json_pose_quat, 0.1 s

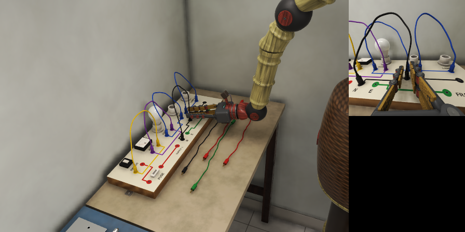R 718 -85 72, 97 10 -20, 11 -99 0, 20. Base. Camera 145 1004 878, 43 -71 -55, -88 -46 -9
{"arm": {"position": [0.718, -0.085, 0.072], "rotation": [0.033, -0.774, -0.041, -0.631], "gripper": 0.020}, "base": [0.000, 0.000, 0.000]}

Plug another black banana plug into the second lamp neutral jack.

{"arm": {"position": [0.712, -0.085, 0.073]}}
